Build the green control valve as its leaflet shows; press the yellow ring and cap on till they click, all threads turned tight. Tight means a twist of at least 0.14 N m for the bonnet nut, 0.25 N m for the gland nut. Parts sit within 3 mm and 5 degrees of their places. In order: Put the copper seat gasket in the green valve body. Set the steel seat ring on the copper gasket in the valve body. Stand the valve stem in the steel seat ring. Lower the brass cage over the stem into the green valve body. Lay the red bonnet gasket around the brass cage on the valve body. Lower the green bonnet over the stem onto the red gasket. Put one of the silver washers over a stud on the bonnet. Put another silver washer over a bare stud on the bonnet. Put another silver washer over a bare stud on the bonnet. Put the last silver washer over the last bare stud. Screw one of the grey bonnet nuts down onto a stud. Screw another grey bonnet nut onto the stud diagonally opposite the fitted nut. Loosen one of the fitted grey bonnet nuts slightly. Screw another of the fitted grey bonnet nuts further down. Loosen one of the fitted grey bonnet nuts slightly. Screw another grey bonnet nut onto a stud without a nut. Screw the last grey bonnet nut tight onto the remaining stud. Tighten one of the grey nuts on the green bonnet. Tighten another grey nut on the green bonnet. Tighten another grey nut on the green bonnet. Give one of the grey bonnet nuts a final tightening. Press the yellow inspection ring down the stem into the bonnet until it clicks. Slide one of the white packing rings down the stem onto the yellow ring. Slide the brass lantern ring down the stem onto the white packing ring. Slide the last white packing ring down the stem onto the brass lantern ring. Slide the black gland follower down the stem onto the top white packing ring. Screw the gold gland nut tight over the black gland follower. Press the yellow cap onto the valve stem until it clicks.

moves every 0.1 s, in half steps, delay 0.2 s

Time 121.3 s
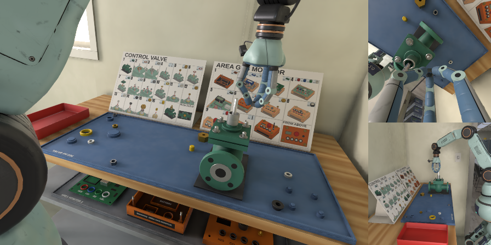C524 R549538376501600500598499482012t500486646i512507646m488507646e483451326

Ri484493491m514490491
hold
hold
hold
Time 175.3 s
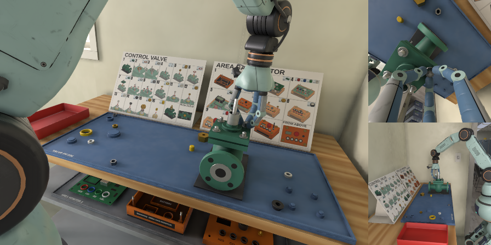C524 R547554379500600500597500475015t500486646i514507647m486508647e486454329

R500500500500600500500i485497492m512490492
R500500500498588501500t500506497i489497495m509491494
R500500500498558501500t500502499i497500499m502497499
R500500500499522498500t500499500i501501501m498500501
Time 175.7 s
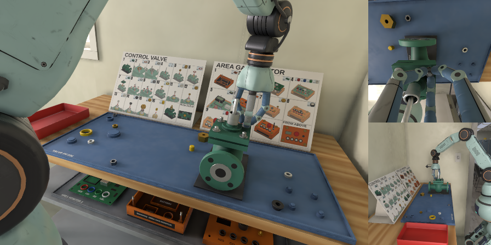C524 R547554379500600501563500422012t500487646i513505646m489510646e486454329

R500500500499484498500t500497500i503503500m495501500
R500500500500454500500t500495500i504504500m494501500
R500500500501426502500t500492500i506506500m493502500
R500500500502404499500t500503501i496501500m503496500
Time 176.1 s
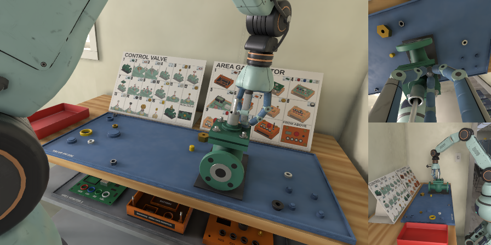C524 R547554379500600500550500414017t500484646i516506646m486511646e486454330

R500500500502396499500t500503501i496500500m503496500
R500500500500400500500
R500500500500430500500t500504500i496498500m500499500
R501500502500466500500
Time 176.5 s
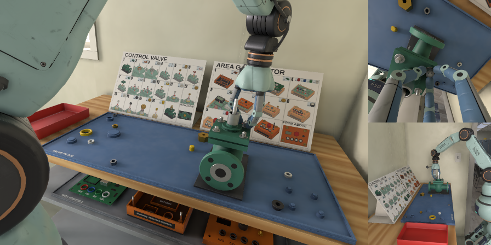C524 R547553379500600500595500468018t500484647i515509646m485509647e486454329

R500500500500518500500t500501499i498499500m502500499
R500500500500566500500t500504497i496498497m508496496
R500500500500592500500t500508496i491495495m512493494
R500500500500602500500t500510495i488495493m513491493
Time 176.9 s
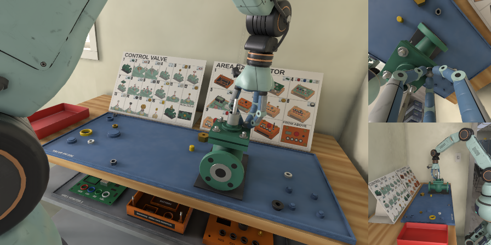C524 R547553379500600500597500476016t500485647i514507647m485509647e486454329

R500500500498600501500t500510495i486496493m513489492
R500502500498590501500t500506497i489498495m509491495
R500504500500558500500t500501500i497500499m502498499
Rt500494503i504502502m496503502
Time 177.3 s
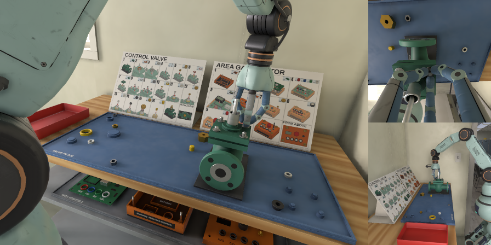C524 R547553379500600500556500417009t500489644i512503644m489508645e486454329

R498508501500484500500t500491503i506503502m494504502
R500508500500454500500t500489503i508504502m492505502
R500508500500424500500t500485503i508506501m491504501
R500502500500402500500t500496501i497502501m502496500
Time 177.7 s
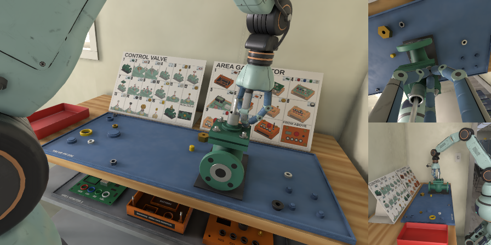C524 R547553379500600500549500413014t500487644i515505645m486510646e486454329

R500498500500396500500t500499501i496501501m503496500
R500498500500400500500t500499500
R500500500500428500500t500499500i495498500m505497500
R500500500500460500500t500503499i496498498m503498498
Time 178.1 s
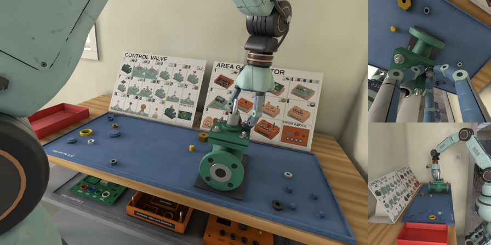C524 R547554379500600500591500459022t500479647i516509647m484509647e486454329

R500500500500482500500t500508498i492496496m508496496
Rt500511496i488493493m513493493
Rt500509496i488493493m513493493
hold
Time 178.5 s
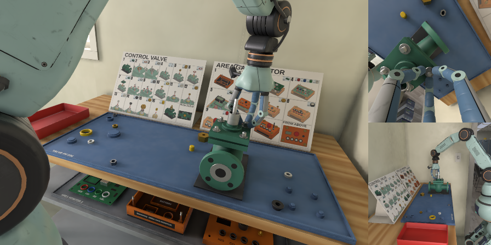C524 R547554379500600500600500495014t500484645i512507646m486507646e486454329

R498500501500506500500
R498500501500536500500m512493493
R498498501500570500500
R498498501500592500500i487495493
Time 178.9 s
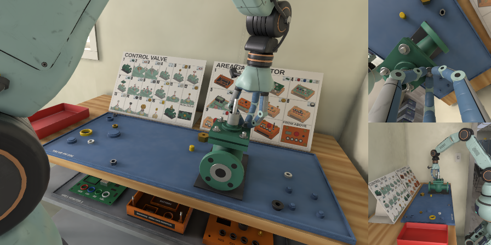C524 R547554379500600500599500489012t500485644i512506646m487507646e486454330

R498500501500602500500
R500500500500600500500t500505498i486498493m510489493
R500500500500590500500t500504499i490498495m508492495
R498500501500558500500t500501500i496500499m502497499
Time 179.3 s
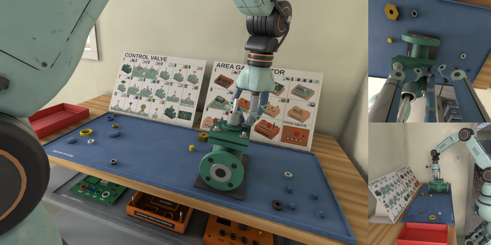C524 R547554379500600500570500428013t500486644i513504646m489510646e486454330

R498500501500522500500t500499500i501501500m499500500
R498500501500486500500t500497500i502502500m497501500
R498500501500454500500t500495500i503503500m496501500
R500500500500426500500
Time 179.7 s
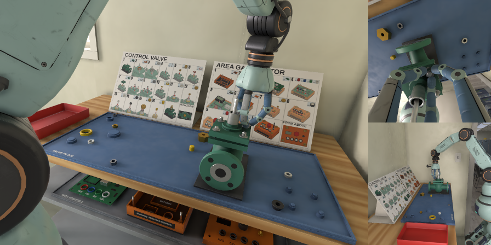C524 R547554379500600500543500409016t500484645i515504646m488512646e486454329

R500500500500406500500t500501502i495501501m502495501
R500500500500398500500t500507501i495501500m502495500
R500500500500398500500t500505501i495500500m503495500
R500500500500428500500t500504500i499500499m501498499
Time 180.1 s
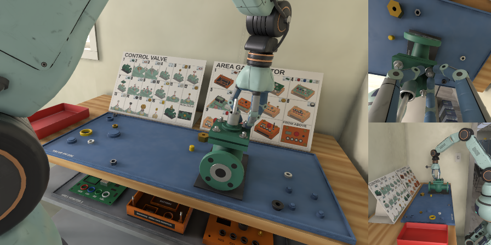C524 R547554379500600500586500450019t500482646i515507647m486510647e486454330

R500500500500466500500t500501499i496497498m506498498
R500500500500520500500t500506497i491493495m511496495
R502500499500566500500t500509495i486490492m517493492
R500500500500592500500t500509495m516493491
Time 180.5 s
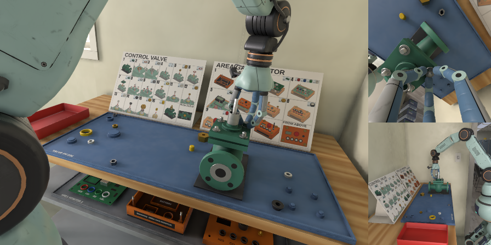C524 R547554379500600500599500488015t500485646i513509647m485507647e486454330

R500500500500600500500i486493492m514493492
R501500502500598500500i485495492m512491492
R501500502500588500500t500506497i488497495m508492495
R501498502500558500500t500502500i496500499m502496499
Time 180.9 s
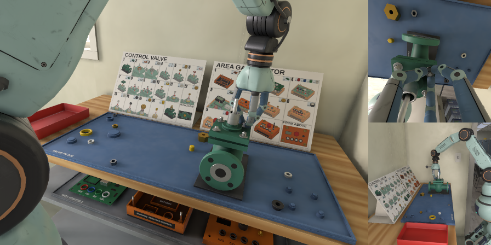C524 R547554379500600500570500428012t500487645i514503646m490510646e486454330

R500498500500522500500t500499500i501502500m498499500
R500500500500486500500t500497500i502503500m496500500
R500500500500454500500t500495500i504504500m495501500
R500500500500426500500t500492500i506506500m492502500
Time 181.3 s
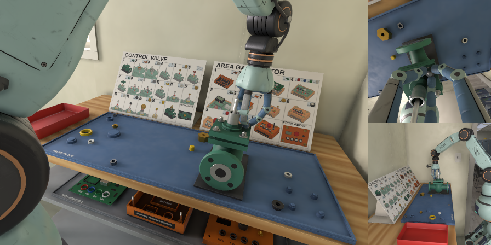C524 R547554379500600500542500409015t500485646i515504646m489511647e486454330

R500500500500412500500t500494501i504505500m493501500
R500500500500440500500m496500500
R500500500500480500500i500502500
hold
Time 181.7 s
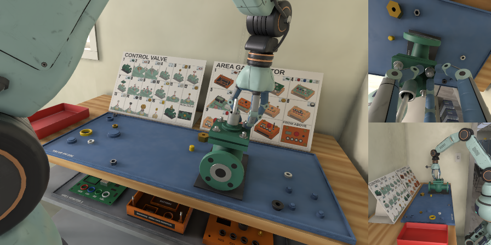C524 R547554379500600500583500444029t500478646i520510646m481512647e486454330

hold
hold
R500486500
R499472503500498500500t500501500i499500500m501499500
R496464520500488500500m500499500
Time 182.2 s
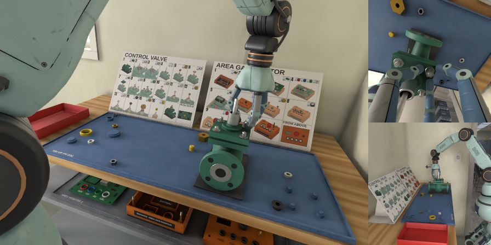C524 R547553379500600500585500447030t500477647i520511646m480512647e486454330

R493468543500474500500
R490496570500460500500
R487524589500452500500
R485542594501448502500t500499500
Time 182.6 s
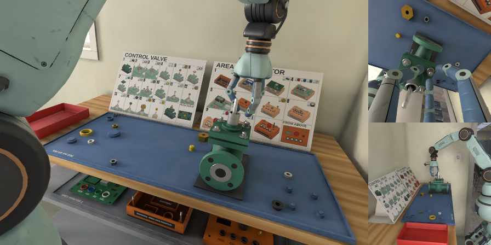C524 R546547384500600500590500456028t500478647i519511646m481511647e485454330

R485552590503448501500
R489566577502452499500
R490578566502456499500
R493586549502460499500
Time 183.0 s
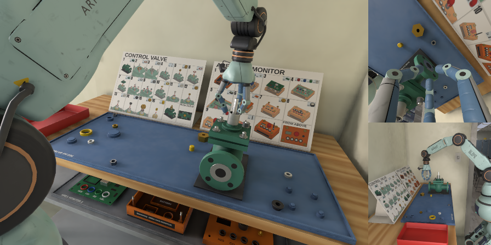C524 R543556406500600500600500497029t500477647i519511646m481511647e489463342

R496586530502468499500
R498574514502476499500
R498554505502484499500
R499528503502492499500
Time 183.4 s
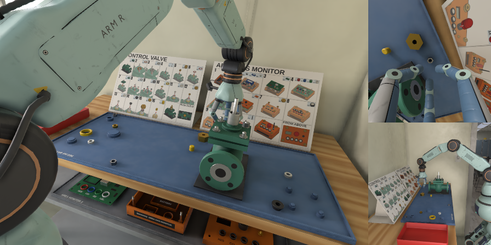C524 R541575415500600499597500524029t500477647i519511646m481511647e492475352

hold
hold
hold
R502514499500502500500
R502528499
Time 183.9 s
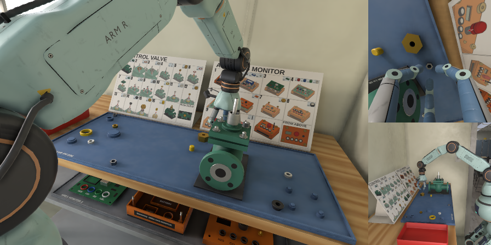C524 R541580416501600500595499530029t500477647i519511646m481511647e493478354

R499532498500502500500
R499528498
R500522500
R500516500
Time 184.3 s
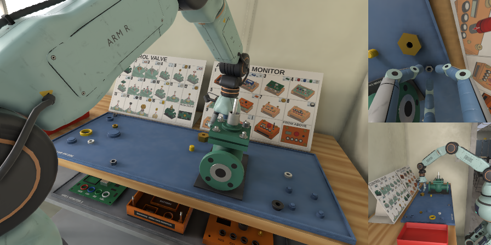C524 R541585415500600500596499529029t500477647i519511646m481511647e494480355

R500510500
hold
hold
Rt500505500i496498500m504498500
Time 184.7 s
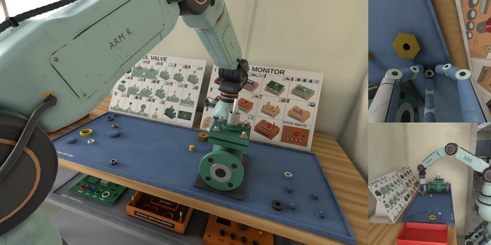C524 R541588415501600500596499528029t500477647i519511646m481511647e495482356

hold
Rt500505500i496498500m505497500
Rt500505500i496498500m505497500
Rt500505500i496498500m505497500
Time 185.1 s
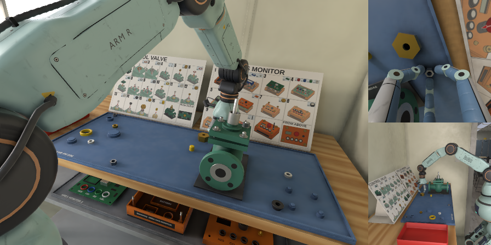C524 R541588415501600500596499528025t500480647i517510646m482510647e495482356

Rt500505500i496497500m505497500
Rt500501499i499499499m502499499
Rt500506497i493496496m508495495
Rt500510494i487492492m514492491
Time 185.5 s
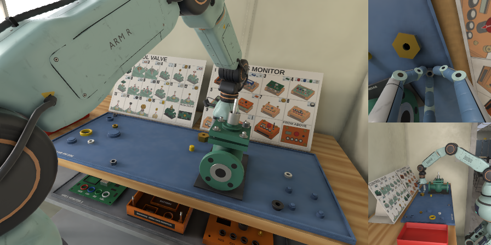C524 R541588415501600500596499528014t500485647i514508647m487507648e495482356

Rt500513493i484491490m516491489
Rm515491491
Ri485491491
hold
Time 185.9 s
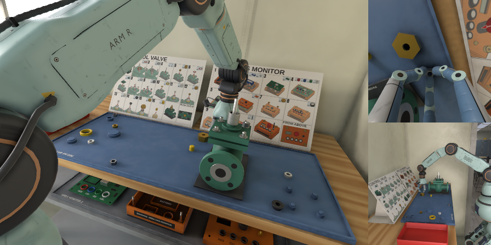C524 R541588415501600500596499528012t500486646i513507646m489507646e495482356

hold
R500488500
R500474500
R500456500
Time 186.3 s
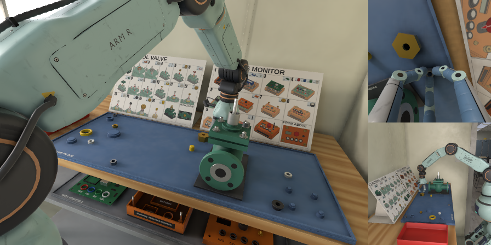C524 R541588415501600500596499528011t500486646i512507646m488507646e495482356

R498440496499496503500
R496418491499492503500
R494404481500488500500
R490400467500486500500
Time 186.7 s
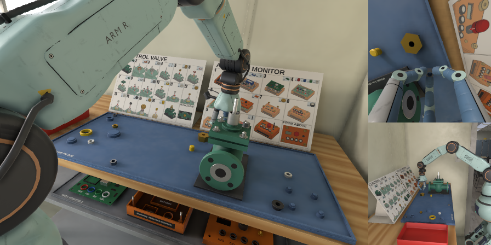C524 R541579415500600500595500530011t500486646i512507646m488507646e493477354

R486404458500484500500
R482408449498482501500
R478410440498480501500
R477418434498480501500
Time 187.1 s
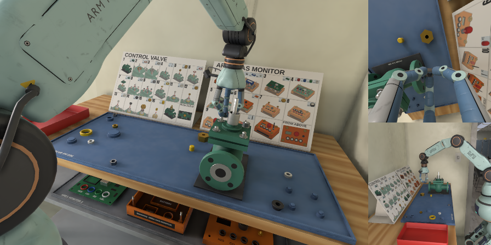C524 R539558409500600501592499539011t500486646i512507646m488507646e488465345

R476424427498480501500
R472432423498480501500
R470440417498478501500
R469460411498476501500
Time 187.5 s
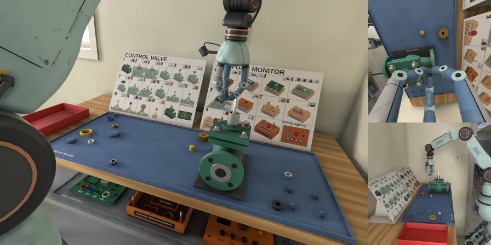C524 R534539394501600501585499553011t500486646i512507646m488507646e479452331

R468488409498478501500
R475534430498480501500
R483570453498484501500
R492576477498488501500
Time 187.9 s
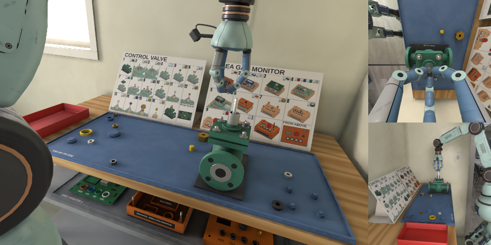C524 R527531375501600501575499567011t500486646i512507646m488507646e468443316

R496560491498492501500
R498532496
R499512498
hold
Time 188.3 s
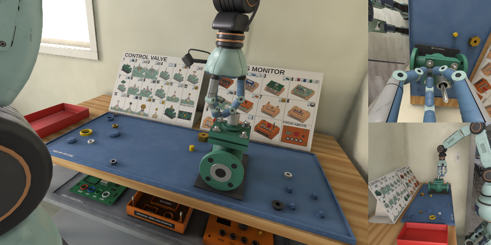C524 R525545368500600500568500574011t500486646i512507646m488507646e468443316

hold
hold
R502510504
R502518505
R502520504
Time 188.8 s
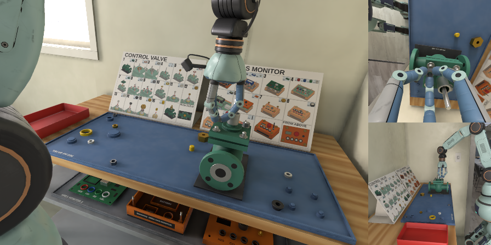C524 R525547368500600500567500574011t500486646i512507646m488507646e468443316

R501516502
R498514501
R498512501
R500508500
